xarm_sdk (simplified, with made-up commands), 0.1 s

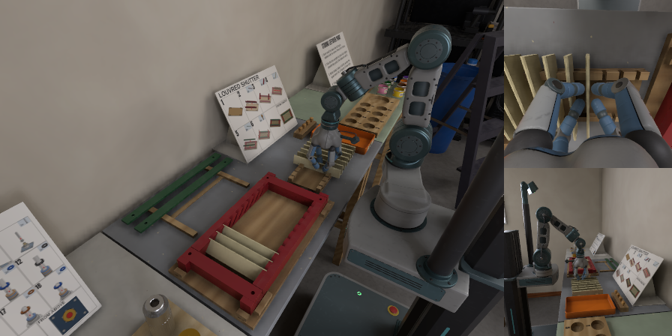R 351 -143 48, 0 0 -100, 70 71 -1, 24, tips 0 -21 157, 21 0 157, 0 22 158, -21 0 157. Base. Camera 84 774 696, 43 -68 -59, -84 -54 1
arm.set_servo_cartesian([350.7, -143.3, 48.5, -179.7, 0.1, 135.4])
arm.set_gripper_position(128)
arm.move_thumb(0.0, -21.5, 157.5)
arm.move_index(21.4, 0.0, 157.1)
arm.move_middle(0.0, 21.6, 157.6)
arm.move_ring(-21.5, 0.0, 157.2)
base.move(0.0, 0.0, 0.0)

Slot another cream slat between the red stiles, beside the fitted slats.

arm.set_servo_cartesian([350.9, -143.4, 46.6, -179.8, 0.2, 135.4])
arm.set_gripper_position(129)
arm.move_thumb(0.0, -21.7, 157.5)
arm.move_index(21.8, 0.0, 157.3)
arm.move_middle(0.0, 22.0, 157.9)
arm.move_ring(-21.8, 0.0, 157.4)
base.move(0.1, 0.0, 0.0)
